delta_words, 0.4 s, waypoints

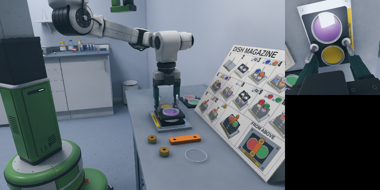R 82 266 708, 0 100 0, -99 0 -15, 68. Base. Camera 333, -1 31 95, 100 4 0

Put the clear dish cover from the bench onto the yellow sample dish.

R right 2 up 79 near 8 tipaway 0 B500500500
